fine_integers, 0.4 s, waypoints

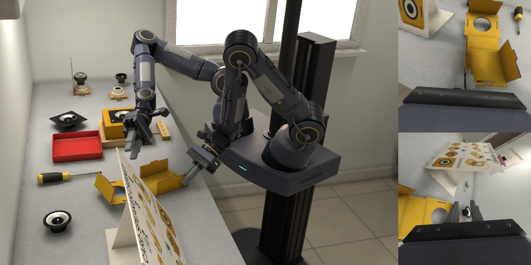R 561 -26 155, 63 71 -32, 46 0 89, 26. L 401 26 25, 78 0 -63, -1 -100 0, 2. Base. Camera 1112 1029 854, -53 -70 -47, -81 58 5
56068,-2568,15521,12319,20510,16789,2639,40076,2623,2483,28361,-164,13501,202,0,0,0

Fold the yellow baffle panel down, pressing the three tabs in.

59897,-4096,15521,15540,22254,15901,39,40045,2621,2486,28305,-204,13514,7,4,-5,6
